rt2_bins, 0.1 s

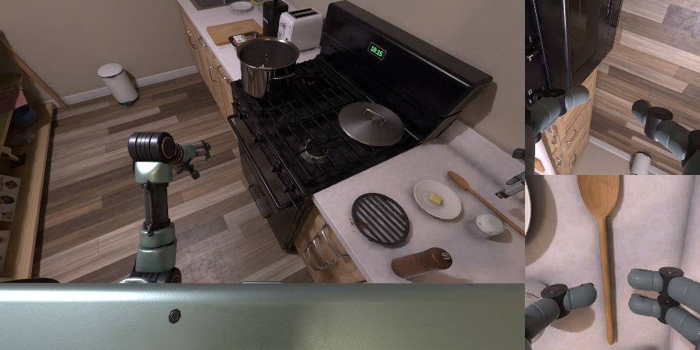R 422 -765 1005, 10 -17 -98, 46 -87 20, 24, tips 0 -21 130, 12 20 130, -12 20 131. L 524 220 1020, 49 -7 -87, -52 78 -36, 51, tips 0 26 145, 12 -28 146, -12 -57 147. Base. Head 0 57. Camera 123 -3 1559, 54 0 -84, 0 -100 0

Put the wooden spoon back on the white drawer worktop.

0 135 141 136 128 126 128 208 128 128 128 128 128 128 128 128 128 128 128 128 128 128 128 150 128 128 128 128 128 128 128 128 128 128 128 128 128 128
